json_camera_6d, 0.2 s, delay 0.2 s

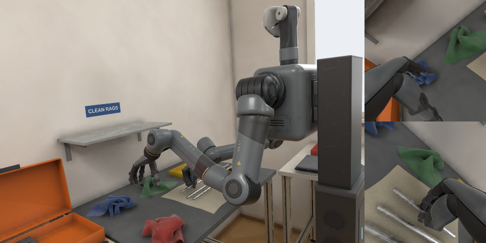R 47 313 1219, 13 99 10, -76 4 64, 6, tips 17 34 123, 24 56 124, 6 56 124, -13 55 121. L -142 249 1022, 8 99 14, 78 3 -63, 96, tips 17 13 122, 29 -106 123, 6 -107 125, -18 -107 121. Base. Camera 502, -8 -99 -13
{"right": {"position": [0.047, 0.313, 1.219], "rotation": [-0.632, 0.163, -0.758, -0.764, 0.040, 0.645], "gripper": 0.006, "thumb": [0.017, 0.034, 0.123], "index": [0.024, 0.056, 0.124], "middle": [0.006, 0.056, 0.124], "ring": [-0.013, 0.055, 0.121]}, "left": {"position": [-0.142, 0.249, 1.022], "rotation": [0.624, -0.155, 0.765, 0.777, 0.026, -0.629], "gripper": 0.096, "thumb": [0.017, 0.013, 0.122], "index": [0.029, -0.106, 0.123], "middle": [0.006, -0.107, 0.125], "ring": [-0.018, -0.107, 0.121]}, "base": [0.000, 0.000, 0.000]}

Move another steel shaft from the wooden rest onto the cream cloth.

{"right": {"position": [0.048, 0.322, 1.220], "rotation": [-0.632, 0.161, -0.758, -0.764, 0.038, 0.645], "gripper": 0.000, "thumb": [0.020, 0.059, 0.112], "index": [0.023, 0.041, 0.117], "middle": [0.006, 0.050, 0.121], "ring": [-0.013, 0.051, 0.119]}, "left": {"position": [-0.142, 0.249, 1.022], "rotation": [0.624, -0.156, 0.765, 0.777, 0.026, -0.629], "gripper": 0.096, "thumb": [0.017, 0.013, 0.122], "index": [0.029, -0.106, 0.123], "middle": [0.006, -0.107, 0.125], "ring": [-0.018, -0.107, 0.121]}, "base": [0.000, 0.000, 0.000]}
